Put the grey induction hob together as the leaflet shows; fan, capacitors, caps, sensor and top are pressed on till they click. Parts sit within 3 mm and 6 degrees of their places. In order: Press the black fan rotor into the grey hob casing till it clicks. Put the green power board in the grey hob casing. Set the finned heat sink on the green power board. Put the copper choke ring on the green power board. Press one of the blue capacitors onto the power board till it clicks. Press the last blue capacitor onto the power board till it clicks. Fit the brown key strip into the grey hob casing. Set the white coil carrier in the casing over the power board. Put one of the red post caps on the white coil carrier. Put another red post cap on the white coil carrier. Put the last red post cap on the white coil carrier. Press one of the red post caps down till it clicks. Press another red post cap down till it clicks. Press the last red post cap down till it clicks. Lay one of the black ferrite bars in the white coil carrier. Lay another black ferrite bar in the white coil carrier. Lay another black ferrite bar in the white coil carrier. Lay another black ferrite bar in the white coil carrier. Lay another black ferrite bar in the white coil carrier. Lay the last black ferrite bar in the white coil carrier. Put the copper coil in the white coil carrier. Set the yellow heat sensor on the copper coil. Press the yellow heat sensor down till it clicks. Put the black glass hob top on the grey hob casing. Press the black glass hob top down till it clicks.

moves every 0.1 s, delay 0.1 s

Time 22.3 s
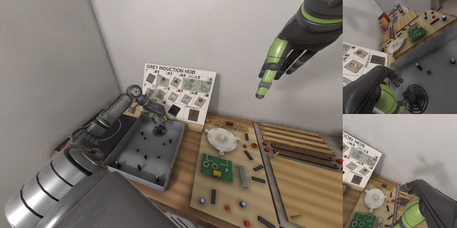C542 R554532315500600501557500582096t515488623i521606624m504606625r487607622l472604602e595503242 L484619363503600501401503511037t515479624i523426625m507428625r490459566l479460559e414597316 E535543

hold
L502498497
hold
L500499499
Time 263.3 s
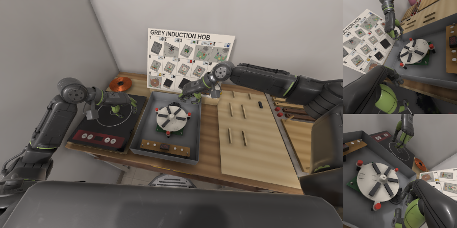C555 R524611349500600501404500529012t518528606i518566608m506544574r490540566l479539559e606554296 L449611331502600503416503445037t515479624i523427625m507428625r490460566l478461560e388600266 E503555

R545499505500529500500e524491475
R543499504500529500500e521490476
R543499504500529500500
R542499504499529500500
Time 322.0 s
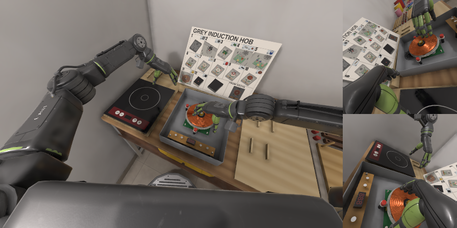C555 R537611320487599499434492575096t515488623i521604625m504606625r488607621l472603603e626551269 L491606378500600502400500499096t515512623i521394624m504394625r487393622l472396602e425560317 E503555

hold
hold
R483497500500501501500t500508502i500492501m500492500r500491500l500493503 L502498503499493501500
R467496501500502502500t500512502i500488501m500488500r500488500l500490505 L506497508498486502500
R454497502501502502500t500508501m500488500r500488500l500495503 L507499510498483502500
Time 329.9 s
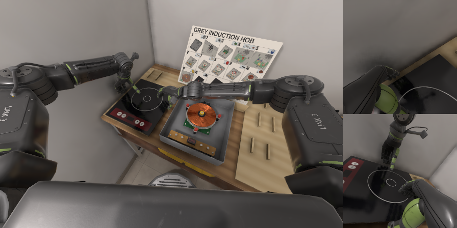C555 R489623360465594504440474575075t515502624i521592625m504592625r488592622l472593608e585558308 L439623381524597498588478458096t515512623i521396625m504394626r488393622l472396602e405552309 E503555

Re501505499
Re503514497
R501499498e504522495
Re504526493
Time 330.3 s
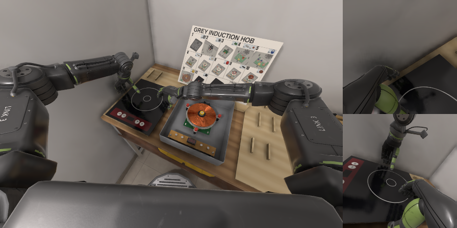C555 R489622360465594504440474575075t515502624i521592625m504592625r488592622l472593608e586560307 L439622381524597498588478458096t515512623i521396625m504394626r488393622l472396602e406552309 E503555

Re503528492
Re501528492
Re499529491
Re497529490
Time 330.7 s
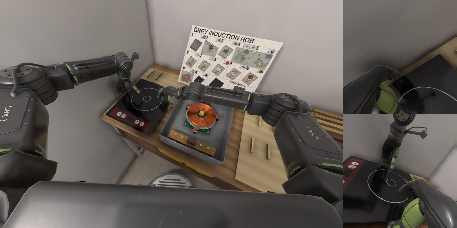C555 R489622360465594504439474575075t515502624i521592625m504592625r488592622l472593608e588575303 L439623381524597498588478458096t515512623i521396625m504394626r488393622l472396602e405552309 E503555

Re496525491
hold
hold
hold
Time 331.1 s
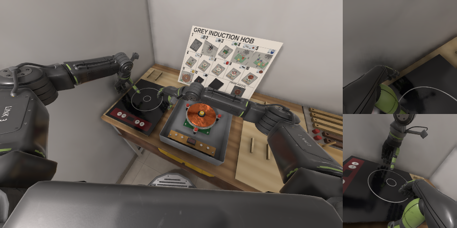C555 R489623360465594504439474575075t515502624i521592625m504592625r488592622l472593608e587582300 L439623381524597498588478458096t515512623i521396625m504394626r488393622l472396602e405552310 E503555

R500502499 L501503501499498501500
R499505498 L501508502498496501500
R499507498 L502510503498495501500
R499506498501501500500 L502509503498495501500
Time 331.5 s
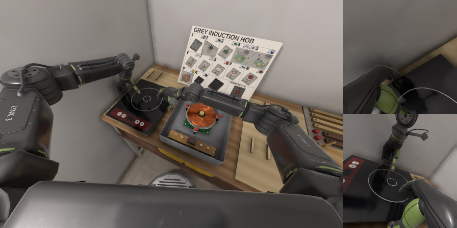C555 R489624360465594504439474575075t515502624i521592625m504592625r488592622l472593608e586582300 L439625382523597497590478462096t515512623i521396625m504394626r488393622l472396602e408553311 E503555

R499507498 L501508502499497501500
R499506499 L501507500
R498504500 L503504497500500499500
R496501501 L505500496499500498500
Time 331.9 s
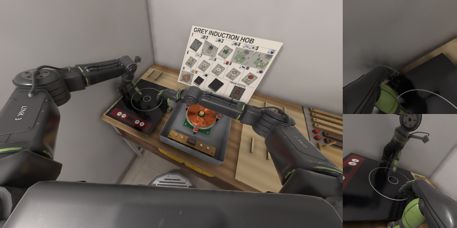C555 R488627360465594505440474576075t515502624i521592625m504592625r488592622l472593608e585585300 L439629383522597496591478465096t515512623i521396625m504394626r488393622l472396602e411555312 E503555

R495499502 L506498496499500498500
R495498502 L507498496499500497500
R495498502 L508497495499500497500i499500500
R494498502t502504501 L509498495499500497500m500501500r500503501
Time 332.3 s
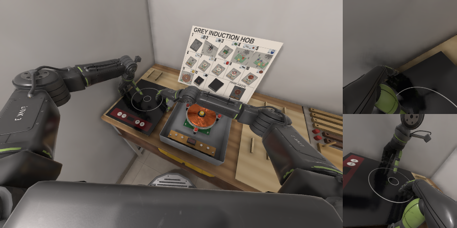C555 R486628361465594505440474576079t513497624i521592625m504592625r488592622l472593608e583585300 L441629382525597495591475466096t515512623i522392623m504392625r488390621l472396602e411556312 E503555

R493498502500500501500t502507501 L511498495499500497500i499503501m500502500
R493498501t504509501 L511498495498501497500i499505502m500504500r499506502
R494497501t505513502 L511498495i499507503m500506501r499509502
Rt507515502 L510498496499500498500i499510504m500508501r499511503
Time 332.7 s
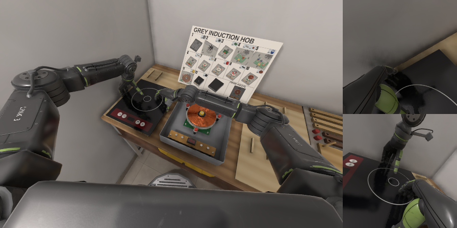C555 R485628362466594504440475576084t511493623i521592625m504592625r488592622l472593608e582584301 L442628381528596494590472466096t515512623i522387621m504388624r488386619l472396602e411556312 E503555

R495497500t507517502 Li498512504m500509501r499513503
Rt508519502 Li498513505m500510502r499514504
R495496499t509521501 Li498514505m500510502r500515504
R495492500t510523501 L511494496i499514505m500510502r500515504
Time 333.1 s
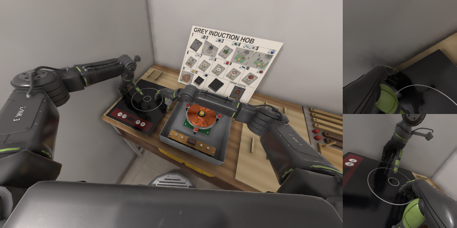C555 R485628362466594504439475576083t511493623i521592625m504592625r488592622l472593608e581584301 L442628381528596494590472466096t515512623i521389622m504390624r487388619l472396602e410556312 E503555

R495486500t511524501 L511488496i499515505m500511502r500516504
R494477500t506512502i500498500m500499500r500494500l500496501 L512481496i499515505r500516504
R494469499t505513502i500496500m500497500 L514475495i499515505r500516504
R496464498t505517502i500494500m500496500 L516470493m500509501e503485502
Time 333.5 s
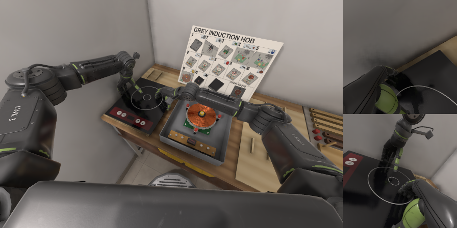C555 R486624362466594504439475576083t510493623i521591625m504592625r488590622l473589609e582583301 L442623381528596494590472467096t515512623i521392623m504393625r487391621l472396602e409554311 E503555

R498463498t507520503 L516467493i499514504r500515504
R499463497 L516468493m500508501
R499465497 L517471493i499514504
R498470498t509511502i500506500m500504500r500506500l500506498 L516475494
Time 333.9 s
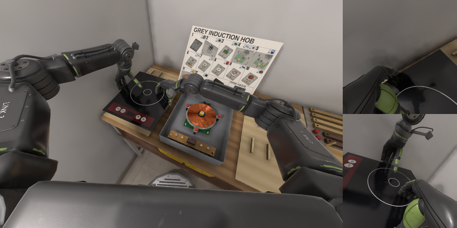C555 R487612361466594504439475575082t505490622i521585625m504588625r488587622l473585610e585578303 L444611380528596494590472467096t515512623i521394624m504395625r487393622l472396602e409548311 E503555

R497476498t511513503 L515480495m500507501
R496483499t513515503m500503500 L514488495
Rt514517503l499506498 Lm500506501
Rt516521503 Lm500505501
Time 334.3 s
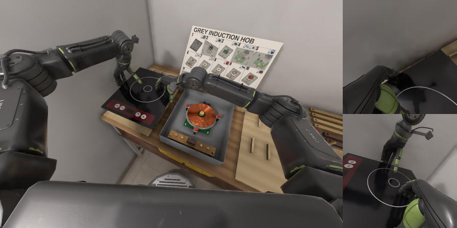C555 R489606360466594504439475575088t506488622i521591625m504592625r488592622l474589609e587574303 L445605379528596494590472467096t515512623i521395624m504395626r487393622l472396602e409545311 E503555

Rt517523502 Lr500514502
Rt517525502l499503499 Lm500505500
Rt517527501 Lm500505500r500514502
R494492499t516529500 L514497494m500505500
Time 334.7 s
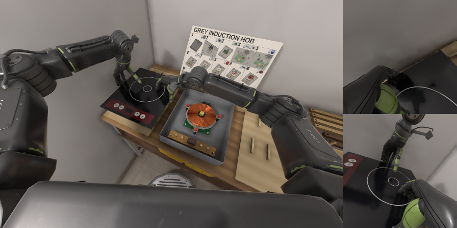C555 R489606360466594504439475575085t511491623i521591625m504592625r488592622l473592608e587574303 L445605380528596494590472467096t515512623i521394624m504395626r487393621l472396602e409545311 E503555

R499492496t516530499 L520498492
R506492493t515529499 L528498489
R516492489t515528498e517497492 L538498484i499515504m500506501
R524492486t514527498 L546498480r500517504e518496508
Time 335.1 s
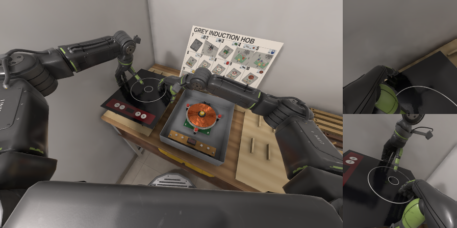C555 R493606358467594504439475575080t514497624i521591625m504592625r488592622l472593608e591574301 L448605378527596494590472467096t515512623i521392623m504393625r487391621l472396602e410545311 E503555

R530492483t513527498 L553498477i499516505
R532493481500501502500 L556498475498501498500i499518505
R534492482t513526498 L556497475m500508501r500519504
R533493482499501502500t513527498e529491475 L556499474i499519505r500520504
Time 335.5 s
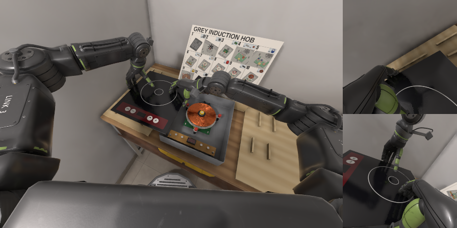C555 R509605350467594504439476575078t515498624i521591625m504592625r488592622l472593608e604572293 L464604371527596494590472467096t515512623i522391623m504392625r487390621l472396602e415543314 E503555

R533493482e528489473 L556499474i498519505m500508501
R533492481t513528498 L556499474498500497500i498520505r500520504
R533493481 L556499473
R533493482t513529498 L556499473m500507501
